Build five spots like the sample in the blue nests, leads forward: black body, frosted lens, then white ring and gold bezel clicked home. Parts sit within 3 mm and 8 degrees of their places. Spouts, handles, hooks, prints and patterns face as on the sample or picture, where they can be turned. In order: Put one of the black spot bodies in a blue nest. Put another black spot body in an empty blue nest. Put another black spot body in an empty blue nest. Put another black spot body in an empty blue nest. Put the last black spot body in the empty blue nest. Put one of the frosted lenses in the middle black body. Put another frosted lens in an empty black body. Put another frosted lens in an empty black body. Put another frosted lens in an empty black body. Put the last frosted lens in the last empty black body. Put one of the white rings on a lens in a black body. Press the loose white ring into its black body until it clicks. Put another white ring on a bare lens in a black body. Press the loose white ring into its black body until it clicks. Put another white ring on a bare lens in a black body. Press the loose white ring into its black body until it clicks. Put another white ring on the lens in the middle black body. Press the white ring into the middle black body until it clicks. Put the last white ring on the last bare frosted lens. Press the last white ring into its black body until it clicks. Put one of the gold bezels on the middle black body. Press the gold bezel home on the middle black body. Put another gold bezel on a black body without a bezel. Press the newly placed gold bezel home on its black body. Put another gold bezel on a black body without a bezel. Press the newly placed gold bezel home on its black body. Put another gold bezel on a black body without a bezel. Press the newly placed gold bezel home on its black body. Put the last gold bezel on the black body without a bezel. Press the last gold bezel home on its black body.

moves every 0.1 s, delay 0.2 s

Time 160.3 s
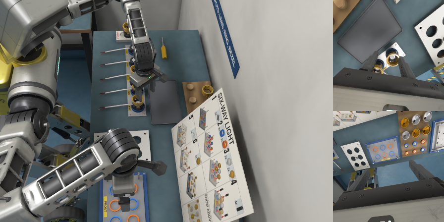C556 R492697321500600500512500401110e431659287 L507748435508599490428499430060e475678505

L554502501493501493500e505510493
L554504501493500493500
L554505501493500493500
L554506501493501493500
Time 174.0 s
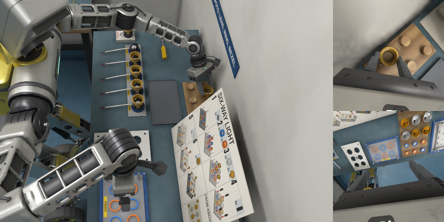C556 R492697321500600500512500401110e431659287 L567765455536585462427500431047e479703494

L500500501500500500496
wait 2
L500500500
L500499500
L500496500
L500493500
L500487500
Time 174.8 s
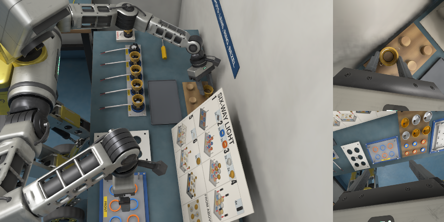C556 R492697321500600500512500401110e431659287 L567764455536585462427500431047e479702494

L498483501
L488480509
L476480518501500501500e484483537
L467483524
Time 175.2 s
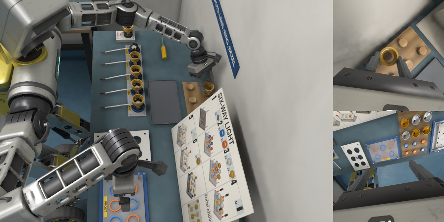C556 R492697321500600500512500401110e431659287 L565757457536585463427501431047e477699500

L462487527501501501500
L460491529501501500500
L460493529502500500500
L460493529502500501500
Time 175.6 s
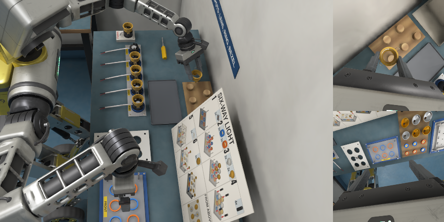C556 R492697321500600500512500401110e431659287 L549751468536586464427502432047e465693518

L460494529e462491530
L460496530501501501500
L460497530502501501500
L460497529
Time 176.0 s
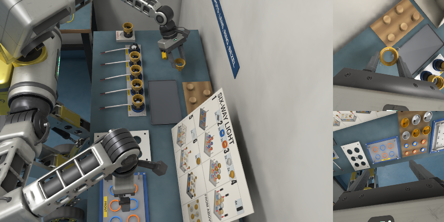C556 R492697321500600500512500401110e431659287 L533748479536587466427503431047e452691529

L460497529501500500500
L459499530502500500500
L460500530502501501500
L461501529
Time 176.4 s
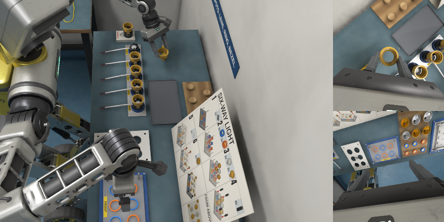C556 R492697321500600500512500401110e431659287 L513747493536588469427505432047e427689539

L460503529501500501500
L460506529502500500500
L462509528
L470514521501500501500
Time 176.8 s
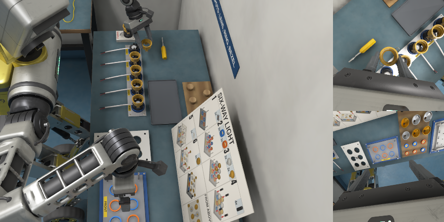C556 R492697321500600500512500401110e431659287 L495748506535589470427506432047e407688540

L480516514502500501500
L490511507
L497504503
hold
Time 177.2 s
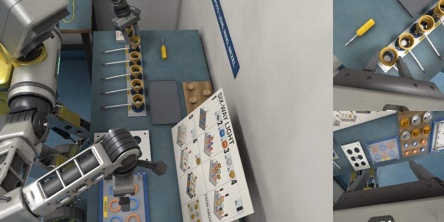C556 R492697321500600500512500401110e431659287 L485754512534590472426507433047e397686539

hold
L500503503499500500500
L500506505498500500500
L500507504496500499500
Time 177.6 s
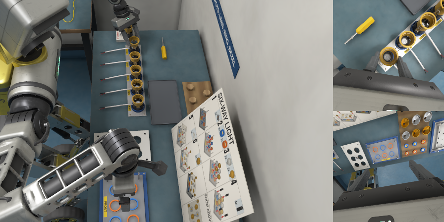C556 R492697321500600500512500401110e431659287 L485754513534590472426507433047e397686539

L500506502494500499500
L500505501493500500500
L500505500494500500500
L500505500
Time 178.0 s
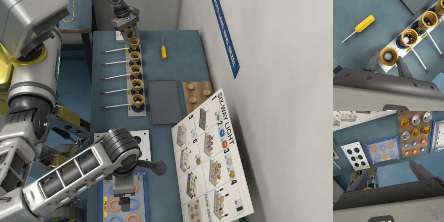C556 R492697321500600500512500401110e431659287 L485757514535587464426502432047e397687539

L500505500499500500500
hold
hold
L500501500500500500510
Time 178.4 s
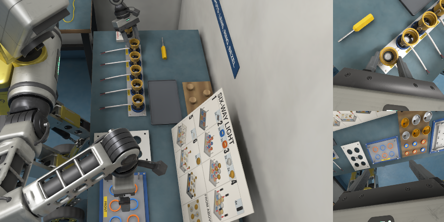C556 R492697321500600500512500401110e431659287 L485759514535585462426500432047e398687539

L500501500500500500507
hold
hold
L500499499501501500500
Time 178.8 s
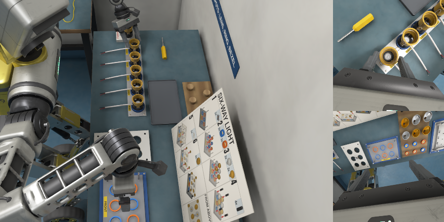C556 R492697321500600500512500401110e431659287 L485759514535585461426500432054e398687539

L501495498506503504500
L502490497511505509500
L503488497513506511500
L502488498513506510500
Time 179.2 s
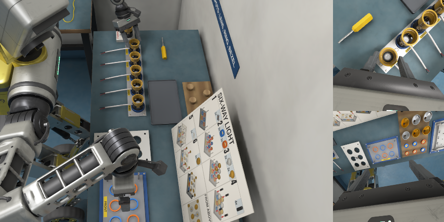C556 R492697321500600500512500401110e431659287 L485757513528590468423500436054e401687540

L501494499508504506500
L500500499
L500502500
hold
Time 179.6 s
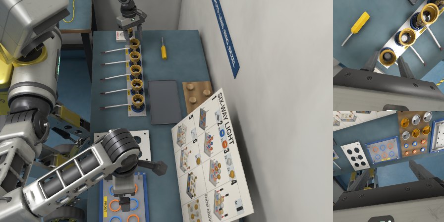C556 R492697321500600500512500401110e431659287 L486754513517596478420500440054e407688540

hold
L500501500500500500482
hold
L500500500
hold
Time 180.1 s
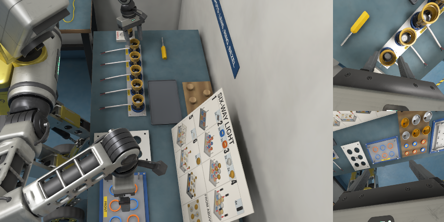C556 R492697321500600500512500401110e431659287 L486754513517596478420500440036e407688540

hold
L500503500
L500506500
L499506500
L499509500
L498512499
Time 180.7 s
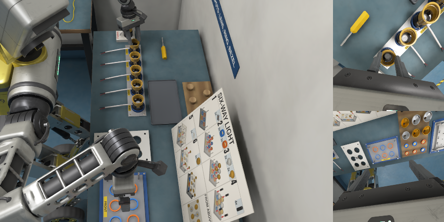C556 R492697321500600500512500401110e431659287 L486755513517596478420500440036e407688540

L498514499
L498516499
L498518499500500502500
hold
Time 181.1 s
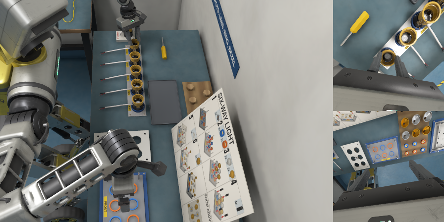C556 R491697321500600500512500401110e431659287 L486755513518596478420501440036e407688540

hold
L499501500
L500484500
L501470500
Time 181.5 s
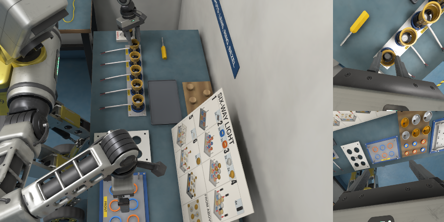C556 R492697321500600500512500401110e431659287 L486755513516596478420500440036e408688540

L499464500500500499534
L497464500
L495465500
L493471500
